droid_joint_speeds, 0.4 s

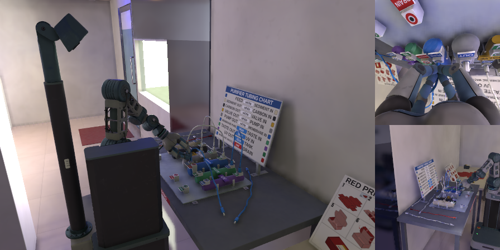R joints 11 35 1 145 43 10 0, 259 -396 120, -30 -65 -69, 53 -72 45, 5, tips 0 -10 158, 10 0 159, 0 14 159, -13 0 158. Torso joints 571. Base. Camera -952 117 728, 87 -37 -32, -40 -92 -2

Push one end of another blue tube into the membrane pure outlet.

[0.00, 0.00, 0.03, 0.01, -0.02, -0.01, 0.02, 1.00, 0.000, 0.000, 0.000, 0.000, 0.000, 0.000, 0.000, 0.000, 0.000, 0.000, 0.000, 0.000, 0.000, 0.000, 0.000, 0.000]
